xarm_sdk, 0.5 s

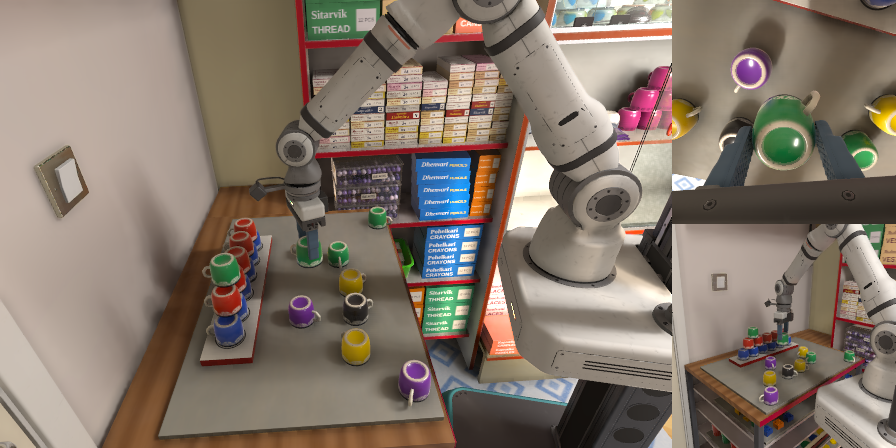R 581 60 971, -1 0 -100, 56 -83 0, 53. Base. Camera 366 706 1441, 20 -83 -53, -98 -21 -4
arm.set_servo_cartesian([580.8, 59.6, 971.3, -179.9, 0.3, 34.1])
arm.set_gripper_position(413)
base.move(0.0, 0.0, 0.0)

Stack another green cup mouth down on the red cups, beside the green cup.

arm.set_servo_cartesian([709.9, 73.6, 991.4, -179.7, 0.0, 53.5])
arm.set_gripper_position(339)
base.move(0.2, 0.0, 0.0)
